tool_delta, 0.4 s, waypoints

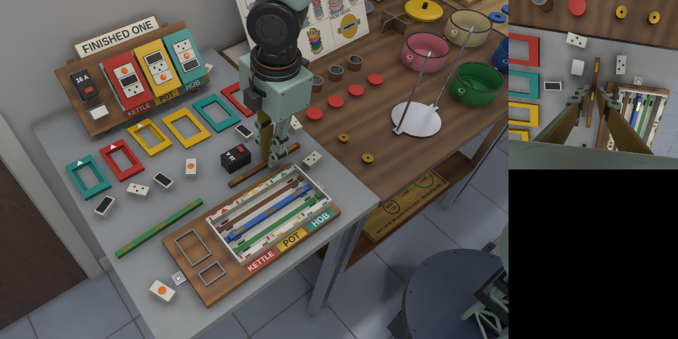R 45 709 593, 1 100 0, 60 0 -80, 21. Base. Camera 747, 1 79 61, 100 -1 0

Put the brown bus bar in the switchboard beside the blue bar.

R500501507501500500479 B500500500
